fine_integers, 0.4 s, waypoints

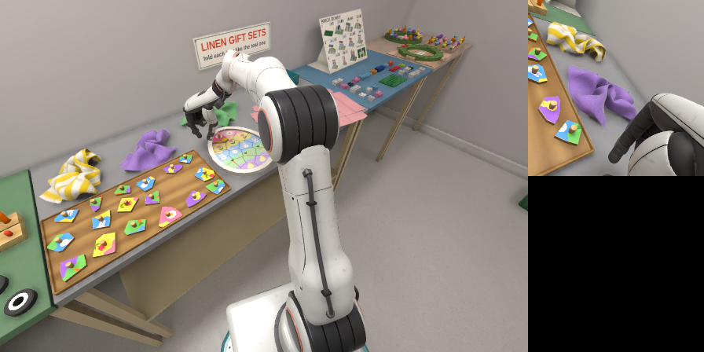R 734 134 75, 4 5 -100, 54 84 6, 7, tips 21 46 177, 23 87 178, 9 62 103, -14 57 93, -30 56 84. Base. Camera 17 132 583, 64 -21 -74, -31 -95 0
73406,13384,7548,8828,29915,881,704,2150,4630,17661,2255,8705,17807,883,6224,10340,-1402,5746,9347,-3033,5599,8375,0,0,0

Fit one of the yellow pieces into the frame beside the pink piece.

65695,24477,7658,15678,26744,837,675,2164,4618,17661,2244,8698,17803,831,6229,10470,-1416,5746,9337,-2972,5556,8419,1,-4,-1
